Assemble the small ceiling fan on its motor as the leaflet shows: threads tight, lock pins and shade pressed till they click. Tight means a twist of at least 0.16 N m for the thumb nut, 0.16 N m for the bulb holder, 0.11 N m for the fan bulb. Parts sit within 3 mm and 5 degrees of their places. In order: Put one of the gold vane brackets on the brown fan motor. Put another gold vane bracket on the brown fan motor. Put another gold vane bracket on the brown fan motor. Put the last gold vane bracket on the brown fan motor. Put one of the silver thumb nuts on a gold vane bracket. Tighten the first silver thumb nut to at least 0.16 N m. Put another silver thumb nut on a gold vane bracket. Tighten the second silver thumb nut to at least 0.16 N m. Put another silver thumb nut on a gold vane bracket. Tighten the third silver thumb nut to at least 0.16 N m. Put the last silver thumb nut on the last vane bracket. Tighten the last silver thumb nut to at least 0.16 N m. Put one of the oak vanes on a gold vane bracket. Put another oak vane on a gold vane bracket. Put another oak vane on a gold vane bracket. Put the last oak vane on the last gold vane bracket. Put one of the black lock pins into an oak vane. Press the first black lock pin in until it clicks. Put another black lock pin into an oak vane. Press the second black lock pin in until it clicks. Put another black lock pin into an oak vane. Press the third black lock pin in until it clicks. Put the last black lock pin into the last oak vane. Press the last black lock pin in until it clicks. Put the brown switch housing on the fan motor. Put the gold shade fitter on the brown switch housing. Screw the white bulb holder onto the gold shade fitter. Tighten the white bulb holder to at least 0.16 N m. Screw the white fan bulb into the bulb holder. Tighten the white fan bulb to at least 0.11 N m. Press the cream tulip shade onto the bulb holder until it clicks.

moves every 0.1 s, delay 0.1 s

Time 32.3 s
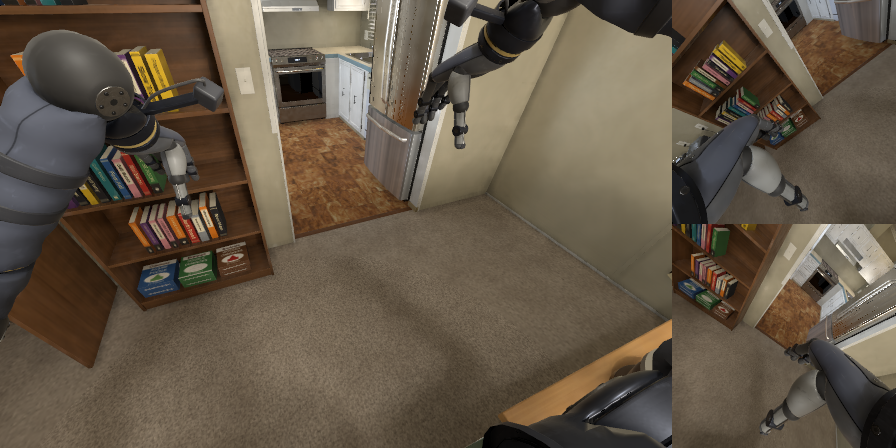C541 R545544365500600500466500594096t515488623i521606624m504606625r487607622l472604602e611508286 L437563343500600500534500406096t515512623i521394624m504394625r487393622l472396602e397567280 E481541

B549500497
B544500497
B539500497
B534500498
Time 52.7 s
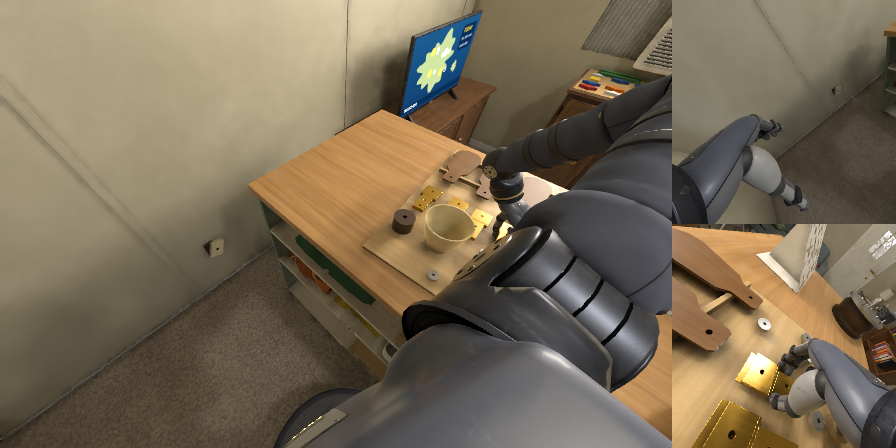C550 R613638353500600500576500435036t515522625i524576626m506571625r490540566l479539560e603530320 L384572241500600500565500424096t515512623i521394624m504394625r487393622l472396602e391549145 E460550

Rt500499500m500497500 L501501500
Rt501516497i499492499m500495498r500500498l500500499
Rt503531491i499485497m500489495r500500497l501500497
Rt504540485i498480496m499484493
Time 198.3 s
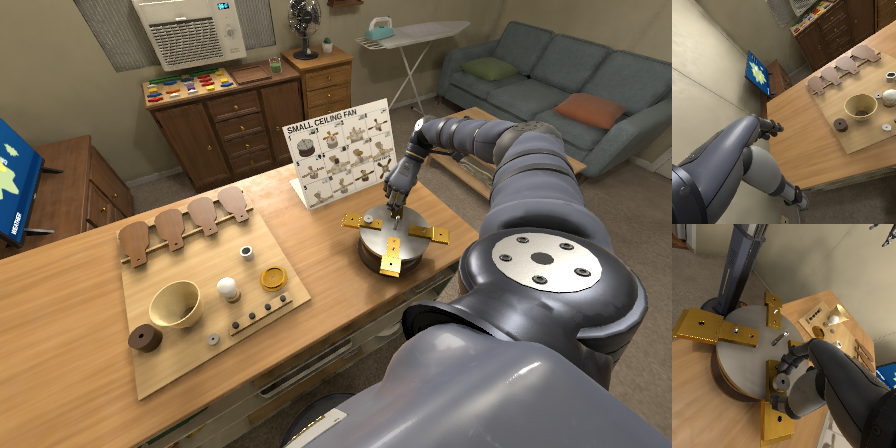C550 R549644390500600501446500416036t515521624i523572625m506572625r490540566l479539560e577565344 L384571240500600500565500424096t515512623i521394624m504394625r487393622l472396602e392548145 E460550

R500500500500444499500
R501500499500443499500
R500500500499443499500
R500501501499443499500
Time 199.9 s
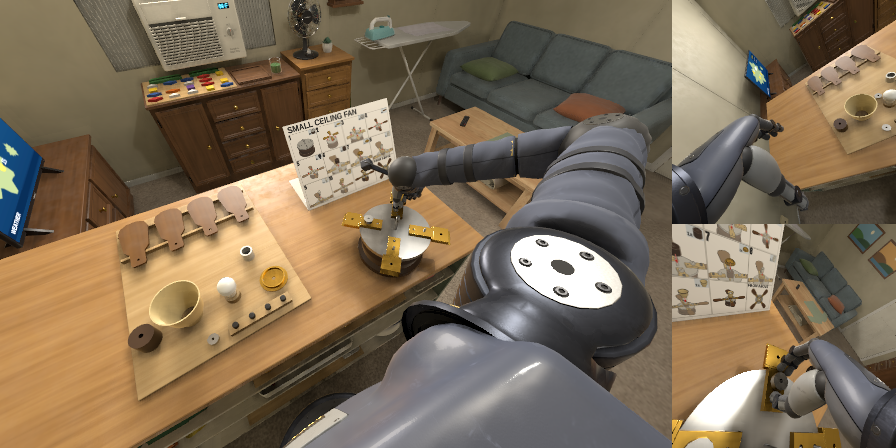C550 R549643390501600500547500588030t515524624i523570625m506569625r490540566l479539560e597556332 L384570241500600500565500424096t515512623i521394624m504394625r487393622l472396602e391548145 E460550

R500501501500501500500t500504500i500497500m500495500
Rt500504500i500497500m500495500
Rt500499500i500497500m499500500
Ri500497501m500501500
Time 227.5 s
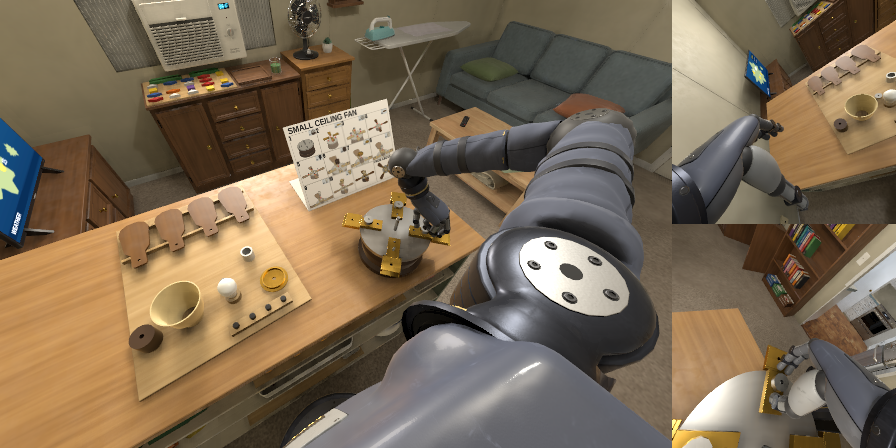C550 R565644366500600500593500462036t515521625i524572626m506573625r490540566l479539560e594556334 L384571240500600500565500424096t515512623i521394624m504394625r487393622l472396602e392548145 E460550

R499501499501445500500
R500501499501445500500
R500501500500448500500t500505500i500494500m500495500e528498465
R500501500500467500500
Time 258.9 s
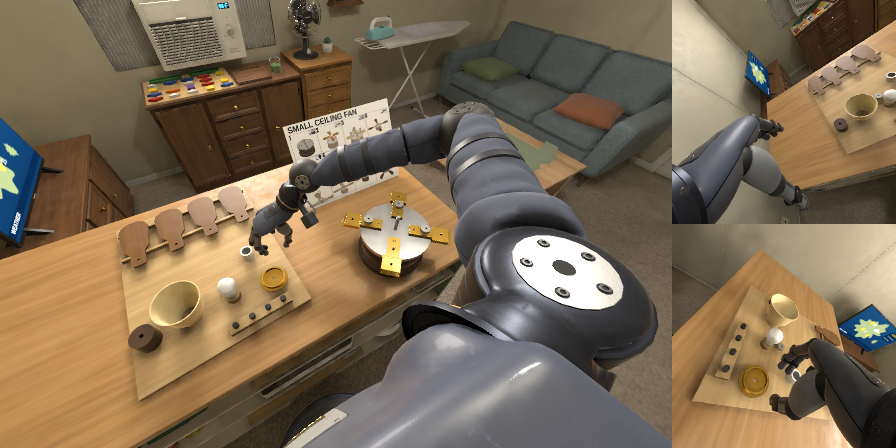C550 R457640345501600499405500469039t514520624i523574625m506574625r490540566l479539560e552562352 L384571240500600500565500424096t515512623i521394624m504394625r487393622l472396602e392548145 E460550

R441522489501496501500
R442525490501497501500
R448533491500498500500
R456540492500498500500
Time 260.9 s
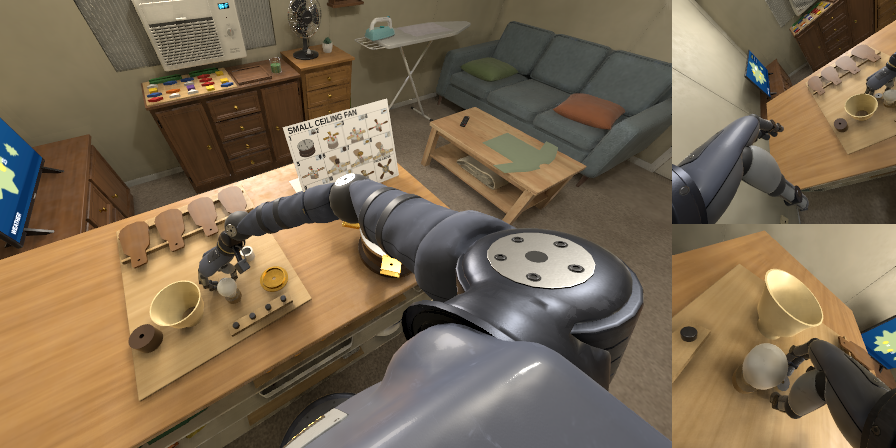C550 R419673337500600500408500462032t515523624i523571625m506570625r490540566l479539560e509589338 L384571240500600500565500424096t515512623i521394624m504394625r487393622l472396602e392548145 E460550

Ri500496500m500495500
Rt500504500i500496500m500495500
Rt500504500i500496500m500495500
Rt500501500i500496500m501500500
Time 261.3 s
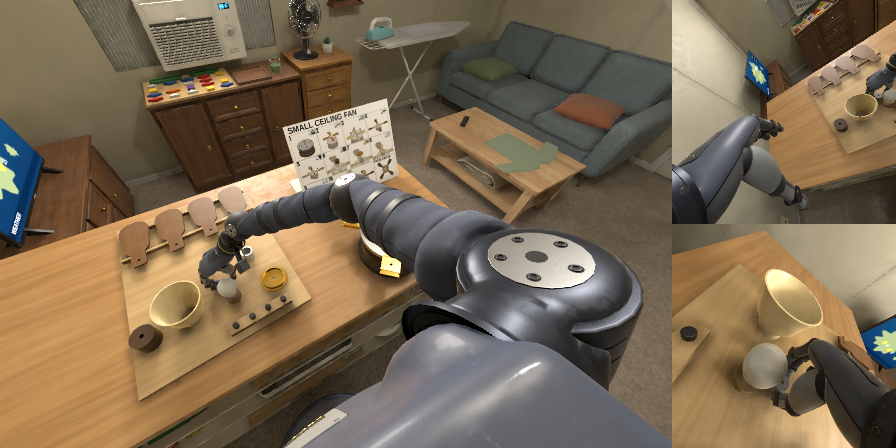C550 R418673337500600500408500462024t515527624i523566625m506565625r490540566l479539560e509588338 L384571240500600500565500424096t515512623i521394624m504394625r487393622l472396602e392548145 E460550

Rt500499500i500496500m500501500
Rt500501500i500501500m500499500
Rt501509498i500498499m500495498r500500499l500500499
Rt501516496i499495498m500492497r500500497l500500497
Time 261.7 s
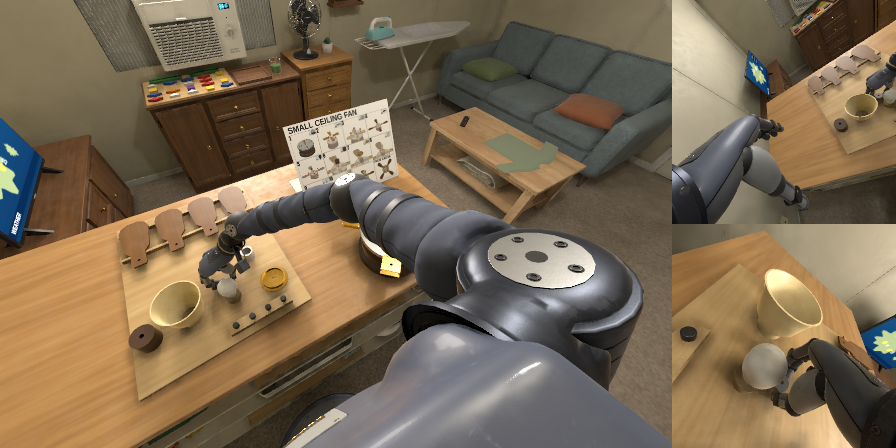C550 R418673337500600500408500462024t515526625i524564625m506565626r490540566l479539559e509588339 L384571240500600500565500424096t515512623i521394624m504394625r487393622l472396602e392548145 E460550

Rt501512497m500494498l501500497
Rt501513497i499494499m499493498r500500497
Rt501513496i499494498r500500497l501501497
Rt501514496m500493497
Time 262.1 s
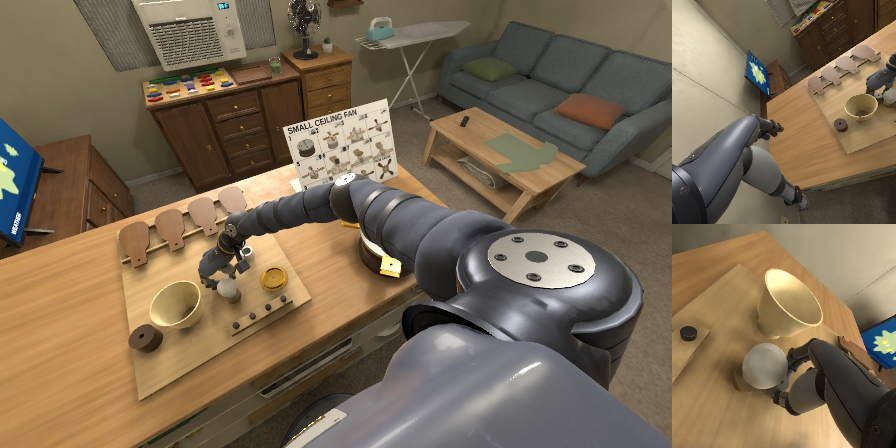C550 R418673337500600500408500462020t515528624i523564625m506563625r490540562l479539556e509588338 L384571240500600500565500424096t515512623i521394624m504394625r487393622l472396602e392548145 E460550

Ri499493498m500493497r500500497l500500498
R500498500r500500497l500500498
R500484500t501514496m500492497l500500498
R500468501t501515496r500501498l500501498
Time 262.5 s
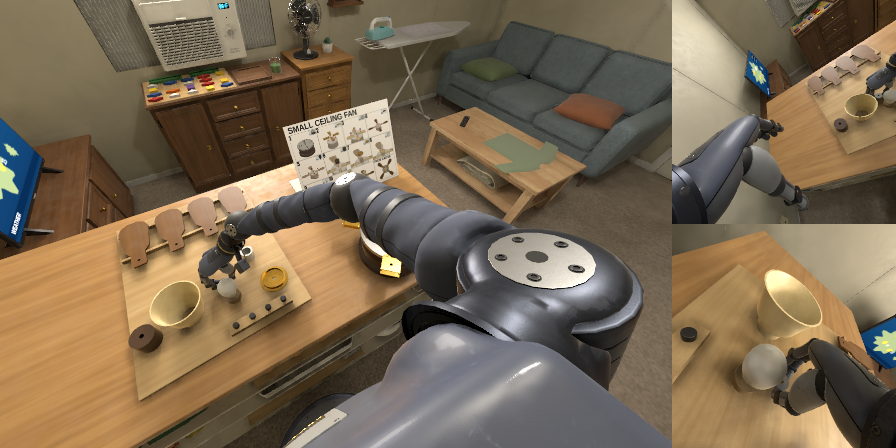C550 R419672337500600500408500462020t515529624i523564625m506563625r491540559l479539553e509588339 L384571240500600500565500424096t515512623i521394624m504394625r487393622l472396602e392548145 E460550

R500462500t501516496i499492498
R501466500t501516495l500501499
R500479500t501517495m499491497r499501499l500501499
R500494500
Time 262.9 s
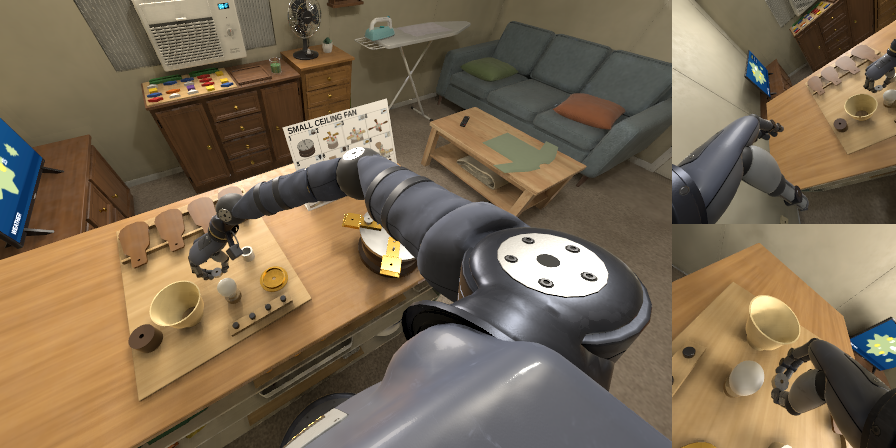C550 R418656338500600500408500462020t515529624i524564625m507563625r491540557l479541552e512578344 L384571240500600500565500424096t515512623i521394624m504394625r487393622l472396602e392548145 E460550

R500501499
Rt501518494i499491497m500491496r500502499l500501500
hold
Re503507499
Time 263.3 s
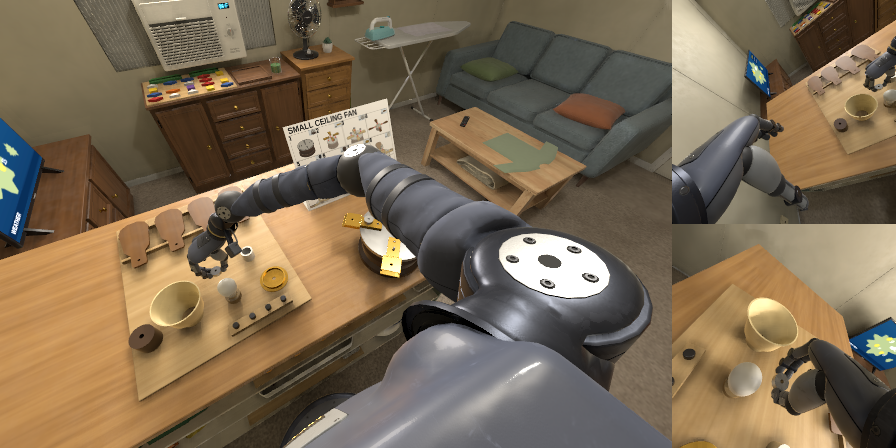C550 R419656337500600500408500462019t515529624i524564625m506563626r490542556l478542551e512577345 L384571240500600500565500424096t515512623i521394624m504394625r487393622l472396602e392548145 E460550

Re506517496
R500501500e507522494
Re506522493
Re505522492
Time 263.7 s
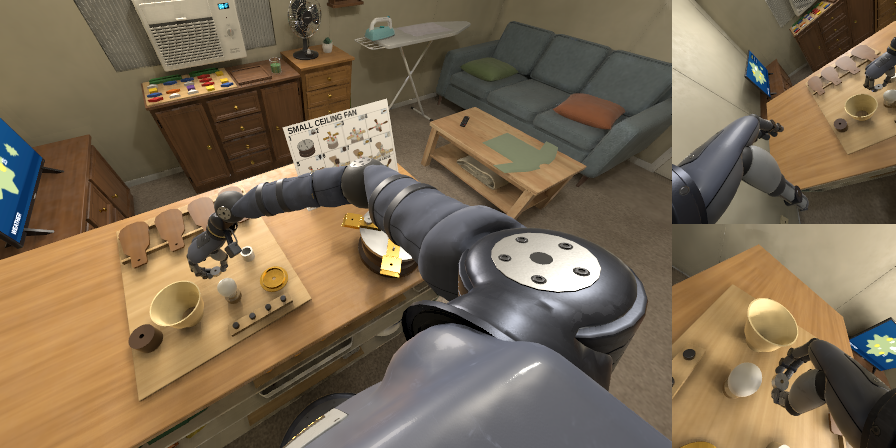C550 R418656337500600500408500462019t515529624i524563625m506563625r490543556l478542551e514583343 L384571240500600500565500424096t515512623i521394624m504394625r487393622l472396602e392547145 E460550

Re504522491
Re503522489
Re502521488
Re501520487
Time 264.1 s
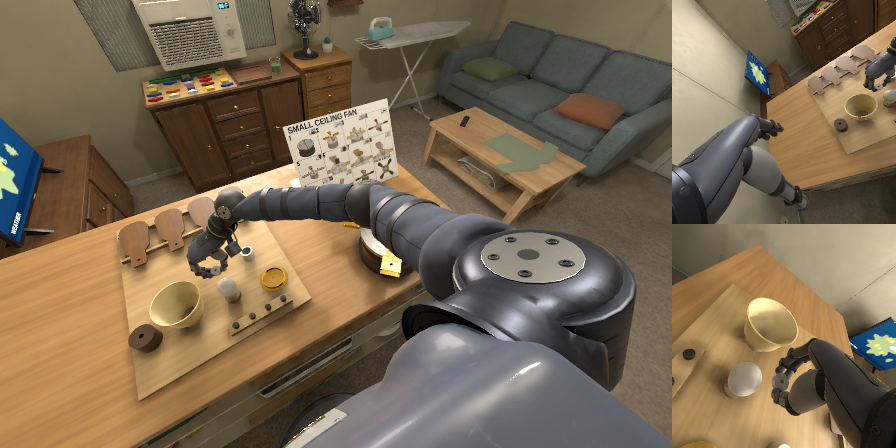C550 R418656337500600500408500462019t515529624i524563625m506563625r490543556l478542551e516593339 L384571240500600500565500424096t515512623i521394624m504394625r487393622l472396602e392548145 E460550

Re500520486
Re499515489
R500501500
hold
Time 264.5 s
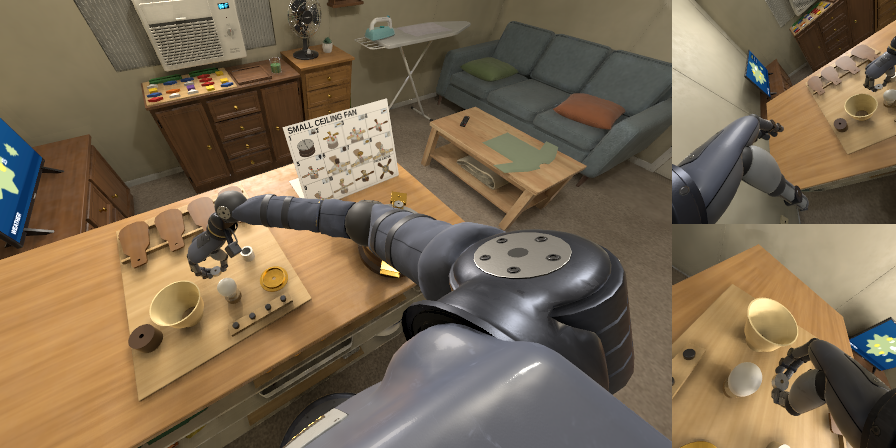C550 R418656337500600500408500462019t515529624i524563625m506563625r490543556l478542551e516601334 L384571240500600500565500424096t515512623i521394624m504394625r487393622l472396602e392548145 E460550

hold
R509488501500497500500
R520477502500492500500
R539476504500485500500
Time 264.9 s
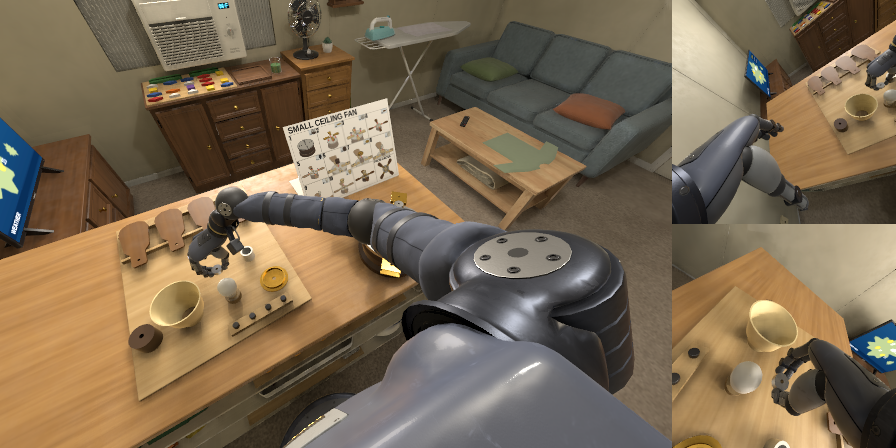C550 R421652338500600500409500459019t515529624i524563625m506563625r490543556l478542551e518600334 L384571240500600500565500424096t515512623i521394624m504394625r487393622l472396602e392548145 E460550

R555482505500478500500
R563486507500474500500
R565488507499473499500
R565490506499473499500
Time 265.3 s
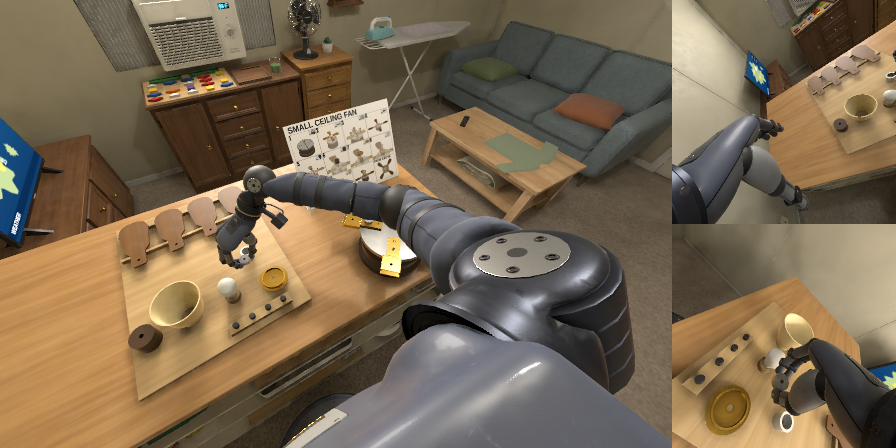C550 R444644340499600501427500431019t515529624i524563625m506563625r490543556l478542551e533597340 L384571240500600500565500424096t515512623i521394624m504394625r487393622l472396602e392548145 E460550

R564491506499473499500
R564493506500473499500
R565494506500473499500
R566494506499473499500
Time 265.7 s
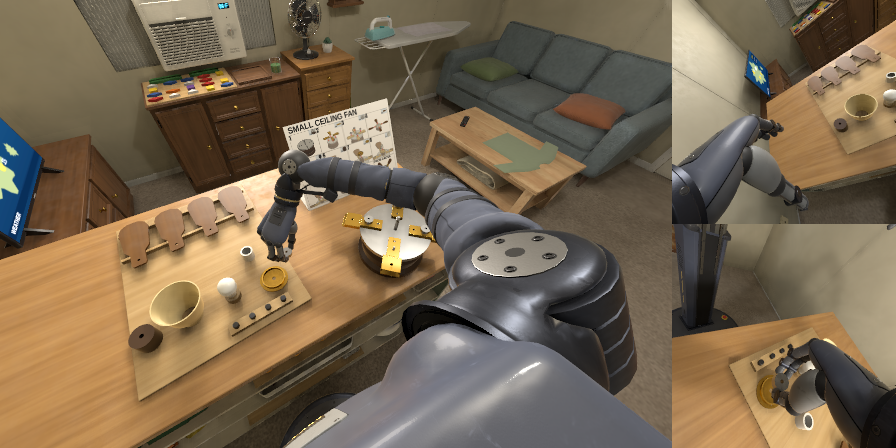C550 R472640343499600501460501409019t515529624i524563625m506563625r490543556l478542551e551591343 L384571240500600500565500424096t515512623i521394624m504394625r487393622l472396602e392548145 E460550

R566494506499473499500
R566495506499473499500
R565496506500473499500
R565496506500472499500
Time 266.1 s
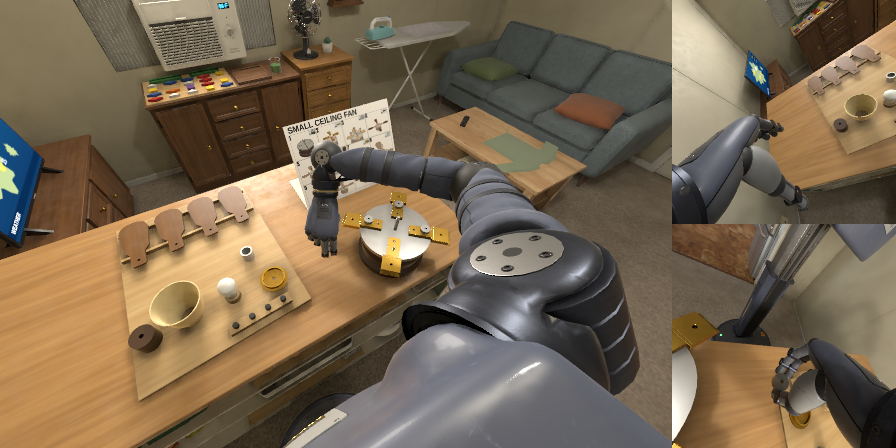C550 R500637346499600501498501400019t515529624i524563625m506563625r490543556l478542551e567584343 L384571240500600500565500424096t515512623i521394624m504394625r487393622l472396602e392548145 E460550

R566497506499472499500
R566500506499473499500
R562503506500475499500
R547507505500481499500
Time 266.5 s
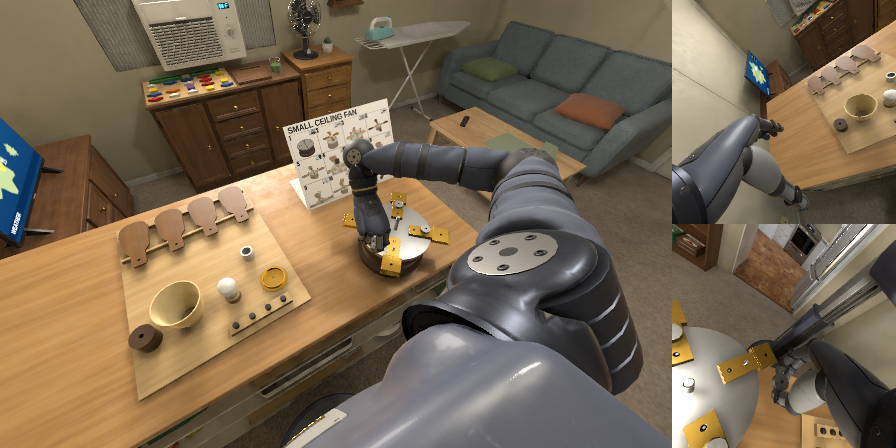C550 R528636349499600501538501407019t515529624i524563625m506563625r490543556l478542551e582575339 L384571240500600500565500424096t515512623i521394624m504394625r487393622l472396602e392548145 E460550

R530510503500487499500
R516509501500493499500
R508506501500496499500
R503503501
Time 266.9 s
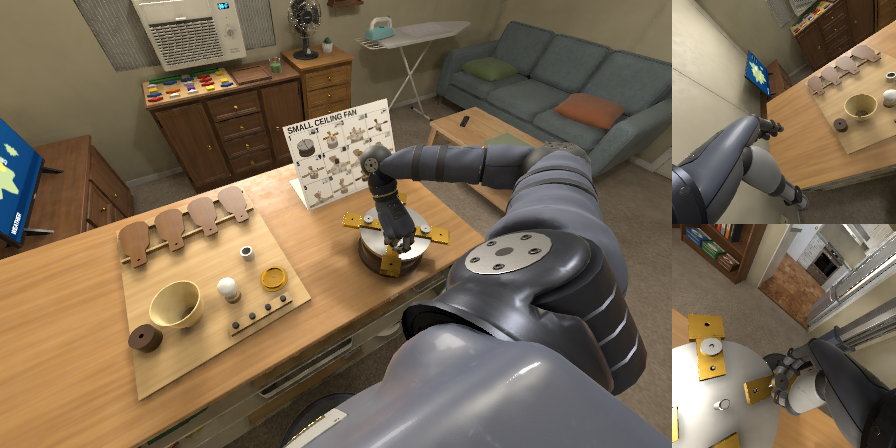C550 R540639350499600501553501415019t515529624i524563625m506563625r490543556l478542551e589569336 L384571240500600500565500424096t515512623i521394624m504394625r487393622l472396602e392548145 E460550

hold
hold
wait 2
R499504500
R499507500
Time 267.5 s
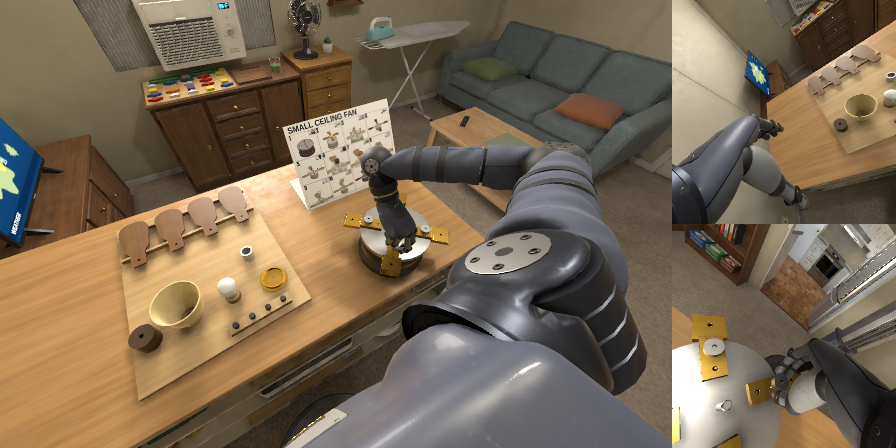C550 R540639350500600500554501416019t515529624i524563625m506563625r490543556l478542551e589569336 L384571240500600500565500424096t515512623i521394624m504394625r487393622l472396602e392548145 E460550

R500509500
R500508500
hold
hold
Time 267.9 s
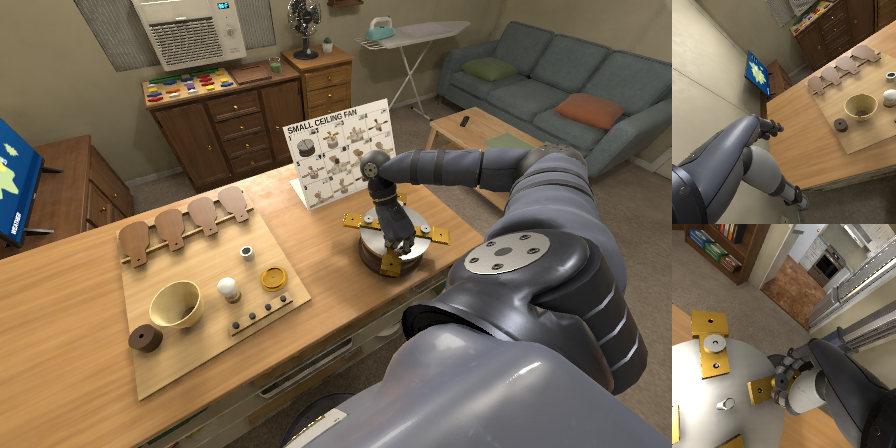C550 R540642350500600500554500416019t515529624i524563625m506563625r490543556l478542551e589571336 L384571240500600500565500424096t515512623i521394624m504394625r487393622l472396602e392548145 E460550

hold
R500503500
R500506500500504500500
R500505500500521500500
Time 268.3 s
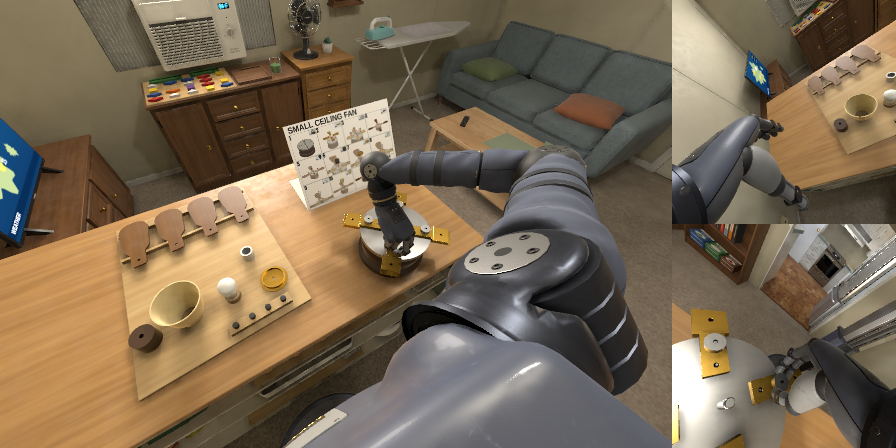C550 R540643350500600501553501415019t515529624i524563625m506563625r490543556l478542551e589571336 L384571240500600500565500424096t515512623i521394624m504394625r487393622l472396602e392548145 E460550

R501502500500540500500
R501502500500549501500
R501501500500550501500
R501501501500550500500
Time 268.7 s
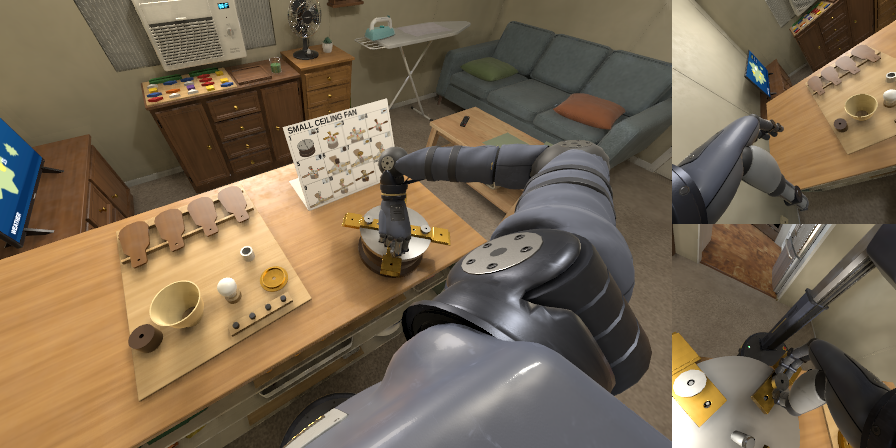C550 R540644350500600501498501400019t514529624i524563625m506563625r490543556l478542551e593567333 L384571240500600500565500424096t515512623i521394624m504394625r487393622l472396602e392548145 E460550

R501502501500551500500t504519494i498491497m500491496
R501501500500551501500
R501501500500550501500
R501501500500550501500
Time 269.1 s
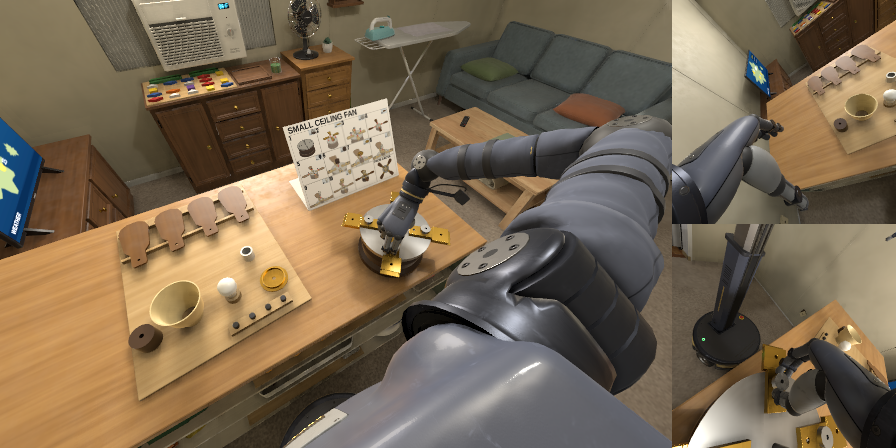C550 R540643350501600500430500429019t514529624i524563625m507563625r490543556l478542551e601554328 L384571240500600500565500424096t515512623i521394624m504394625r487393622l472396602e392548145 E460550

R501501500501551500500
R501501500501551500500
R502501500500551500500
R502501500500551500500
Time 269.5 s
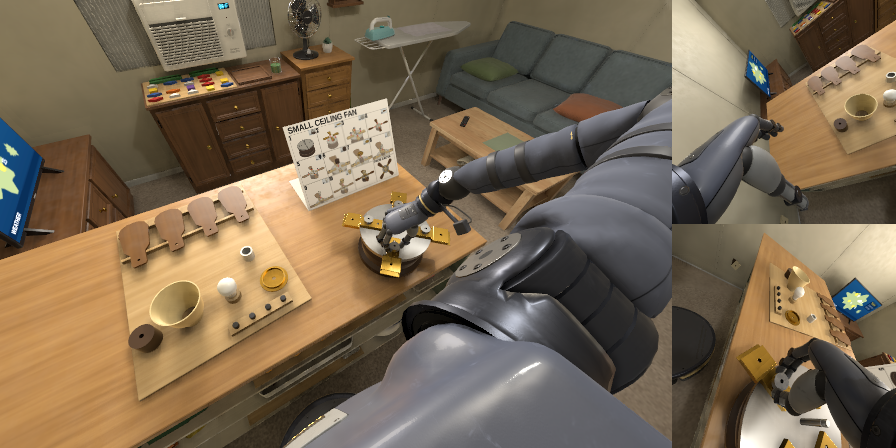C550 R540644350501600500400501496019t515529624i524564625m507563625r490543556l478542551e605539322 L384571240500600500565500424096t515512623i521394624m504394625r487393622l472396602e392548145 E460550

R501501500501551500500
R501501500501550500500
R501500500500550501500e494495506
R501501500500550500500
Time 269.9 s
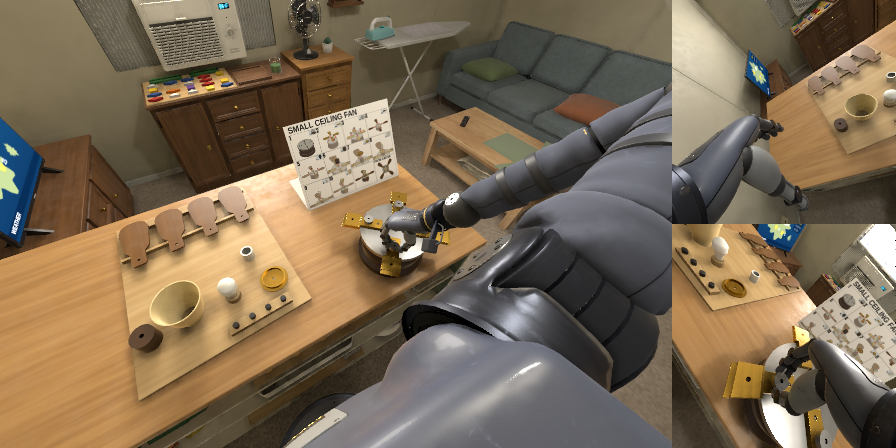C550 R540644350500600499425500566019t516529624i524564625m507563625r490543556l478542551e604532320 L384571240500600500565500424096t515512623i521394624m504394625r487393622l472396602e392548145 E460550

R501501500500550499500
R501500500500550499500
R501501500500550499500
R501501500500550499500
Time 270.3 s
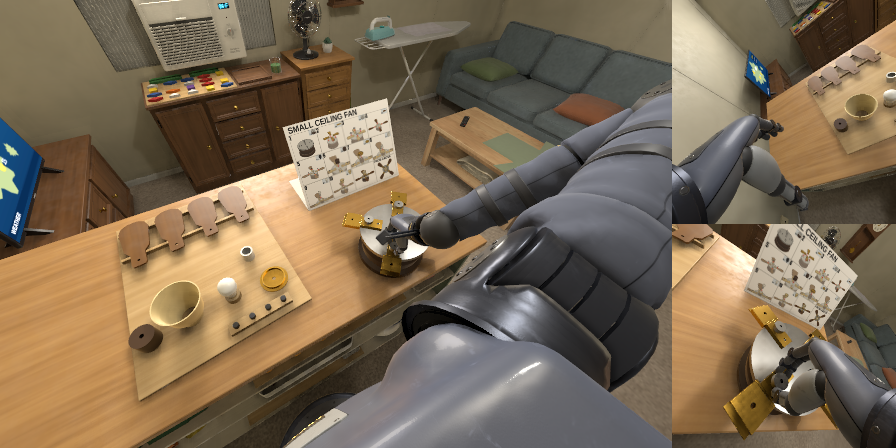C550 R540644350499600499491501600019t516529624i524564625m507563625r490543556l478542551e603540324 L384571240500600500565500424096t515512623i521394624m504394625r487393622l472396602e392548145 E460550

R501501500500550499500
R501501500500550499500
R501501500500547499500t502514496i499493498m499493497
R501500499500529498500t501505499i499498499m500498499
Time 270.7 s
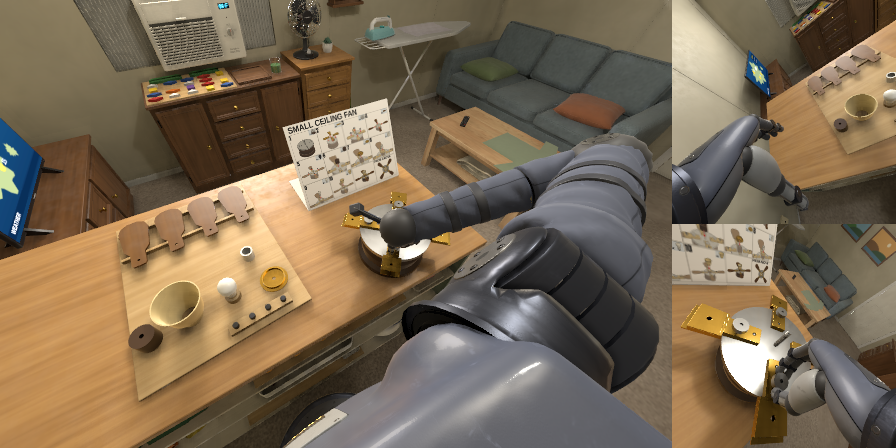C550 R540644350499600500561501579019t516529624i524564625m507563625r490543556l478542551e600561328 L384571240500600500565500424096t515512623i521394624m504394625r487393622l472396602e392548145 E460550

Rt500499500i500501500m500501500
R501501500500501499500t500498500i500502500m500502500
R501501500500500500500t500497500i500503500m500503500
Rt500497500i500504500m500505500
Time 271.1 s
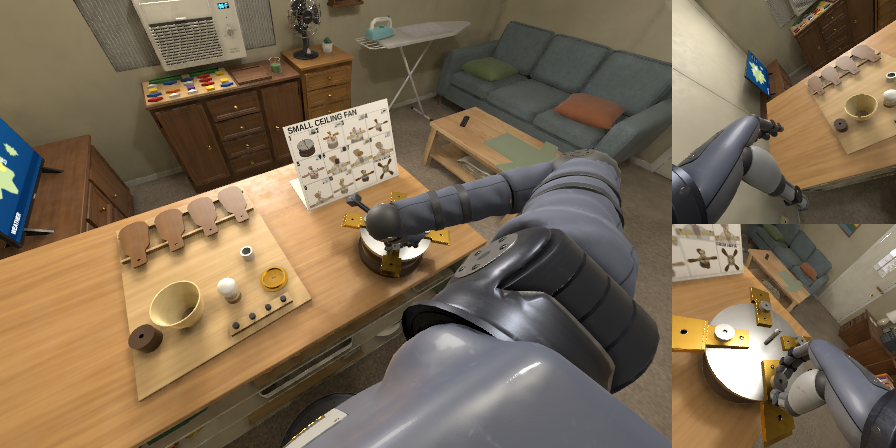C550 R540644350500600500574500567024t516526624i524566625m507564625r490543556l478542551e596569330 L384571240500600500565500424096t515512623i521394624m504394625r487393622l472396602e392548145 E460550

Rt499495500i500505500m500507500r500499502l501498502
Ri500504500r500498506l500499503
Rr500499504l501498505
Ri500502500r500499503l500499503
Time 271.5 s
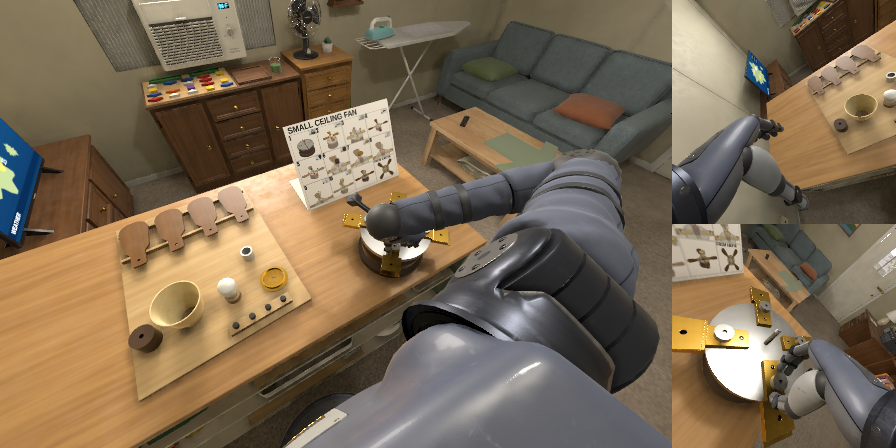C550 R540644350500600500574500568035t516522624i524571625m507571625r490541560l478541553e596569330 L384571240500600500565500424096t515512623i521394624m504394625r487393622l472396602e392548145 E460550

Rr500500502l501498503
Rl501499503
Rr500500502
R500501500r500500502l500500502
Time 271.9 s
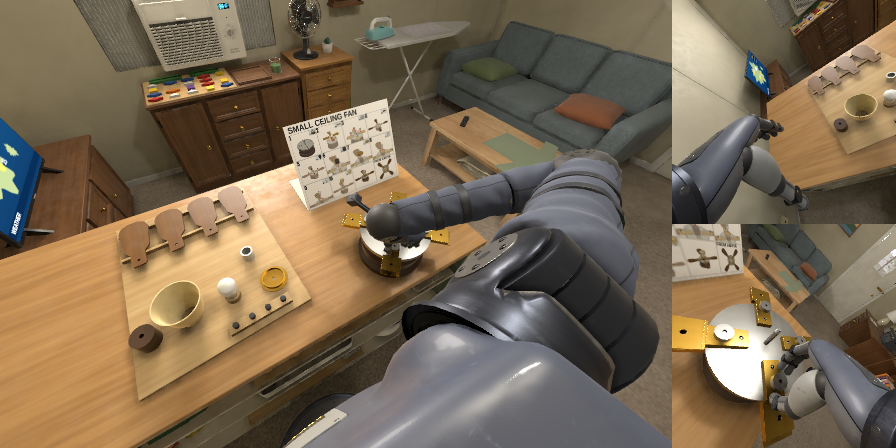C550 R540644350500600500574500568036t515521624i524572625m507572625r490541563l479539558e596569330 L384571240500600500565500424096t515512623i521394624m504394625r487393622l472396602e392548145 E460550

Rr500500502
R500501500500496500500r500500502
R499501501500477500500
R499501501500457500500r500499501
R499501500500447500500
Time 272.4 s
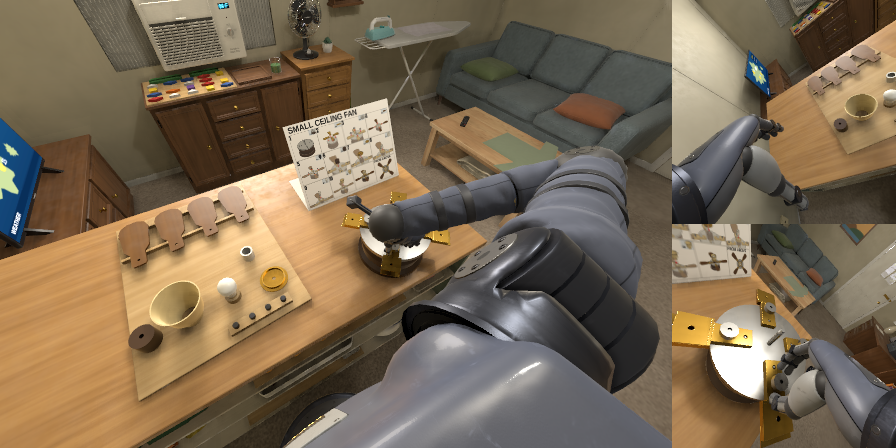C550 R540644350500600500563500577036t515521624i524572625m507572625r490541565l479539559e598566329 L384571240500600500565500424096t515512623i521394624m504394625r487393622l472396602e392548145 E460550

R499501499500445501500
R499500499500444501500
R499500499500444501500
R500501500500445501500
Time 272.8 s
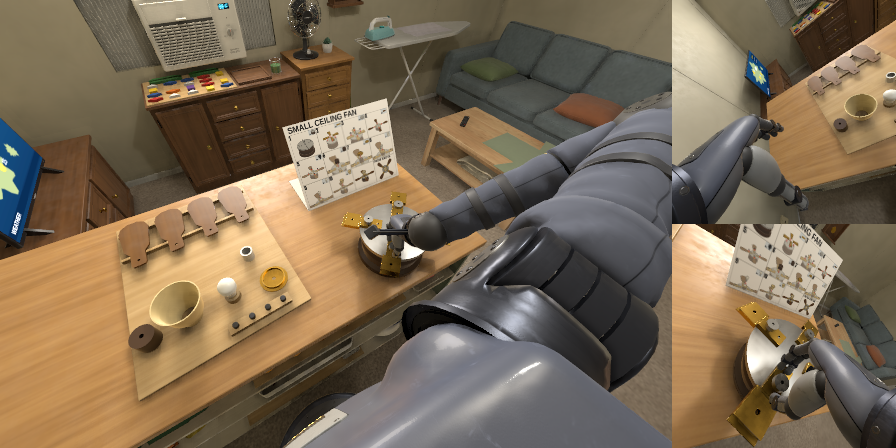C550 R539644351500600500488500599036t515521624i524572625m507572625r490540566l479539559e602543325 L384571241500600500565500424096t515512623i521394624m504394625r487393622l472396602e392548145 E460550

R500501499500445501500
R501501499500444500500
R502501499500444500500
R502502499500445500500
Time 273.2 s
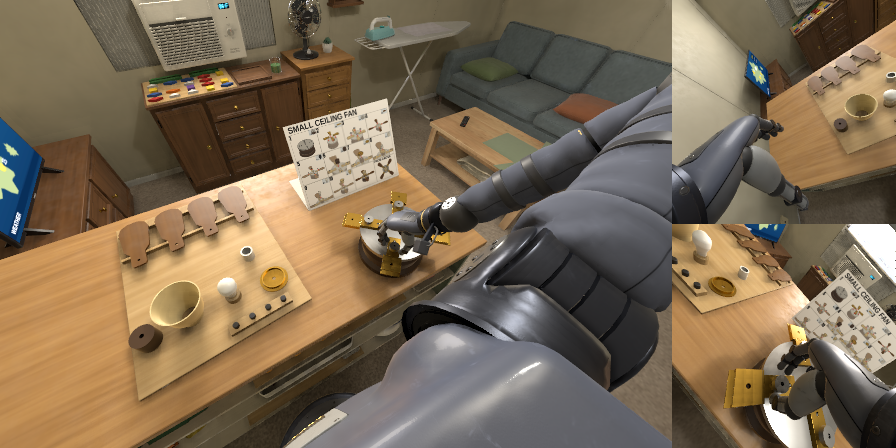C550 R539644350500600500419500559036t515521624i524572625m507572625r490540566l479539559e603532321 L384571240500600500565500424096t515512623i521394624m504394625r487393622l472396602e392548145 E460550

R501502500500445500500
R500501500499444500500
R500501501499444500500
R500501501500445500500
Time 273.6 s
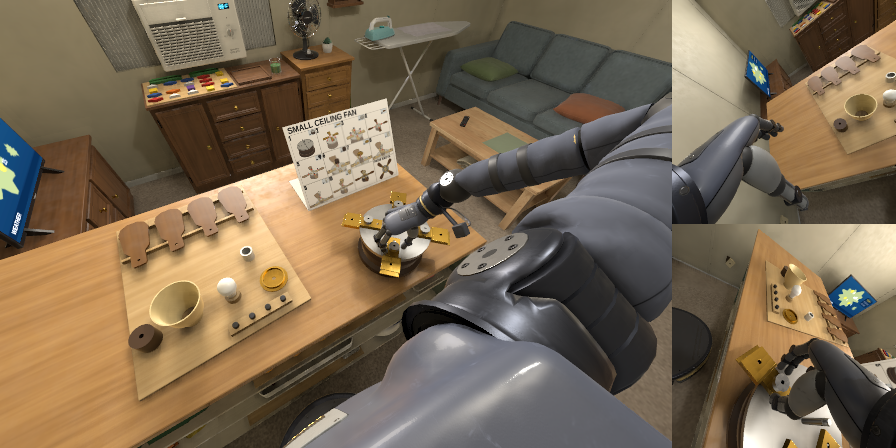C550 R539644350500600500402500480036t515521624i524572625m507572625r490540566l479539559e605541322 L384571240500600500565500424096t515512623i521394624m504394625r487393622l472396602e392548145 E460550

R500501501500445500500
R500501501500445499500
R500501501500445499500
R500501501500445499500
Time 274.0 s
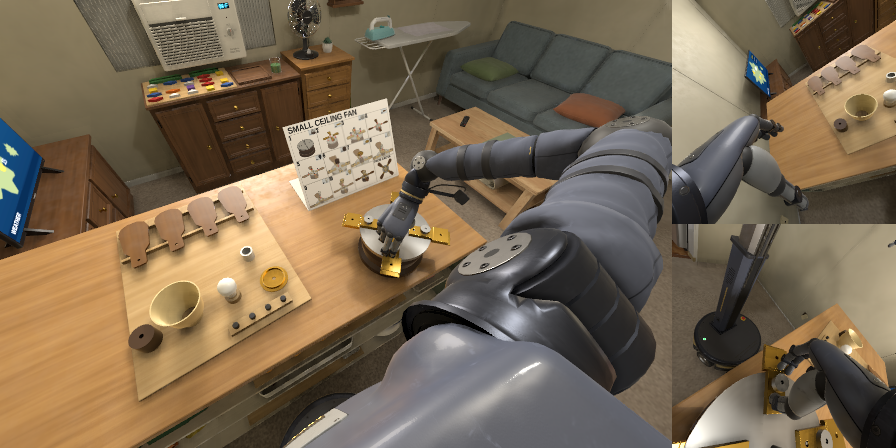C550 R540644350500600500448500414036t515521624i524572625m507572625r490540566l479539559e600557328 L384571240500600500565500424096t515512623i521394624m504394625r487393622l472396602e392548145 E460550

R499501501500445499500
R499501500500445499500
R499501500500448499500t500504500i500497500m499496500
R499501500500467499500
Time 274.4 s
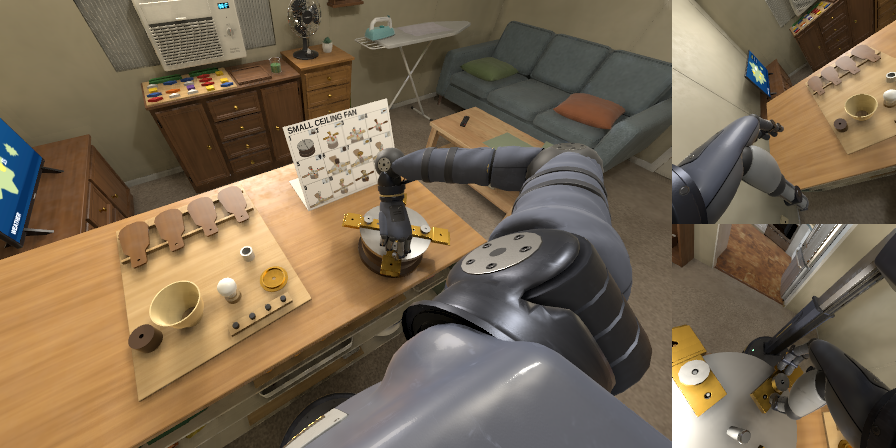C550 R540644350500600500527500404036t515521624i524572625m507572625r490540566l479539559e591570334 L384571240500600500565500424096t515512623i521394624m504394625r487393622l472396602e392548145 E460550

Rt500504500i500497500m500496500
R500501500500498500500t500504500i500497500m500496500
Ri500497500m500496500
Rt500499500i500497500m500496500
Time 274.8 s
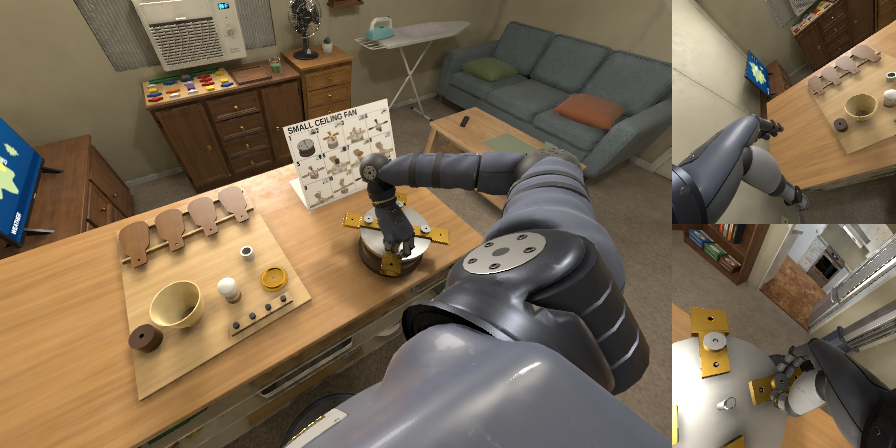C550 R540644350500600500554500416028t515525624i524569625m506567625r490540566l479539559e588572336 L384571240500600500565500424096t515512623i521394624m504394625r487393622l472396602e392548145 E460550

Ri500497500m500496500
Ri500497500m500501500
Ri500497500m500501500
Ri500497500
Ri500497500
